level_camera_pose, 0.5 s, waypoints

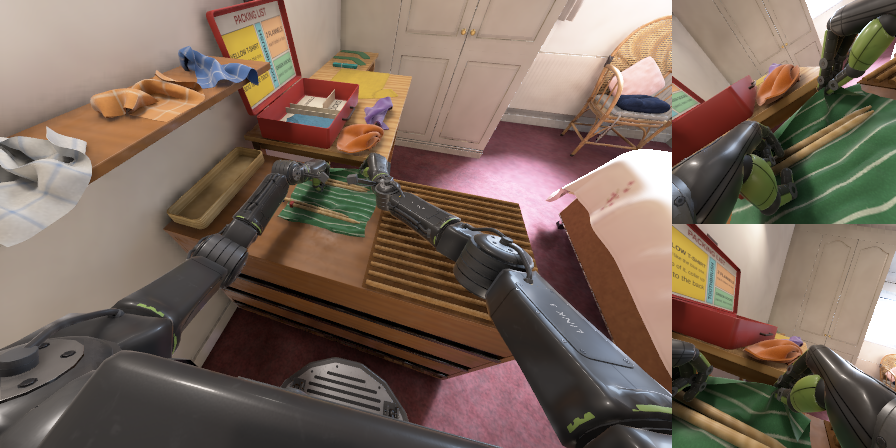R 95 480 648, -29 70 65, 24 -60 76, 0, tips 14 42 125, 21 51 126, 4 49 126, -12 47 122, -27 49 109. L -39 537 644, 26 94 23, -34 31 -89, 8, tips 18 -31 106, 18 -64 108, 7 -43 73, -10 -42 63, -21 -38 57. Base. Head 12 50. Camera 1233, 0 77 64, 100 0 0
R524620412471570565524440576000t500500500i500500500m500500500r500500500l500500500 L490634411526594523466531411008t500500500i500500500m500500500r500500500l500500500 B500500500 E500500

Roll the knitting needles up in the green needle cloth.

Rt504519492i500489495m501494497 L490631411525594522466530411009i500501500m499500501r500501502l500500502 E499500
